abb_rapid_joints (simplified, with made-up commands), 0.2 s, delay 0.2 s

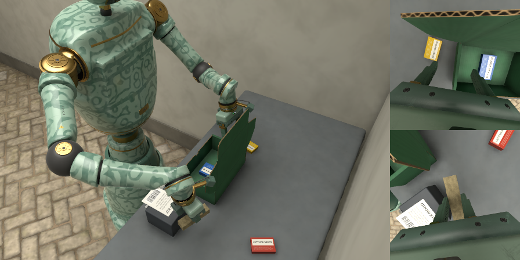R joints 80 46 -89 77 111 -79 -16, 555 -286 890, 8 19 -98, 93 -38 0, 28. L joints 44 11 -40 95 77 -133 84, 508 92 900, 21 -4 -98, -15 -99 1, 80. Torso joints 353. Base. Camera 855 -723 1744, -39 62 -68, 86 51 -3
T_ROB_R: MoveAbsJ [79.7,46.4,-89.4,77.4,110.9,-79.0,-15.7], v10, fine, tool0;
T_ROB_R: g_MoveTo 28.2;
T_ROB_L: MoveAbsJ [43.7,11.3,-40.2,95.2,76.6,-133.5,84.0], v10, fine, tool0;
T_ROB_L: g_MoveTo 79.9;
Set_torso [353.2];
Set_base [0.0,0.0,0.0];

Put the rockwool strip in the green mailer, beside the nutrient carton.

T_ROB_R: MoveAbsJ [87.9,56.8,-93.6,106.4,104.7,-82.4,31.0], v600, fine, tool0;
T_ROB_R: g_MoveTo 23.7;
T_ROB_L: MoveAbsJ [42.1,20.2,-35.0,93.2,75.7,-124.4,66.6], v300, fine, tool0;
T_ROB_L: g_MoveTo 83.9;
Set_base [-0.1,0.0,0.0];
